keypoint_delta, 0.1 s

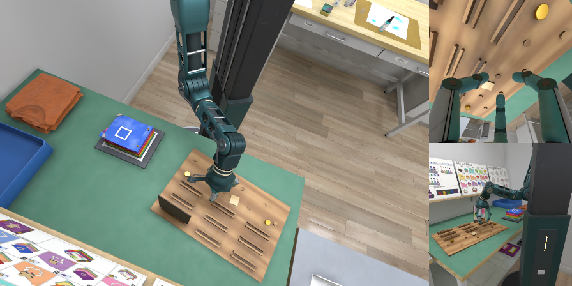R 140 778 208, 16 99 2, 42 -9 91, 50, tips 0 -33 152, 29 17 152, -28 16 153. Base. Camera 863, 14 89 44, 99 -15 0

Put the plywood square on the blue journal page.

R544511486496499498473506498t500500500i500500500m500500500 B500500500
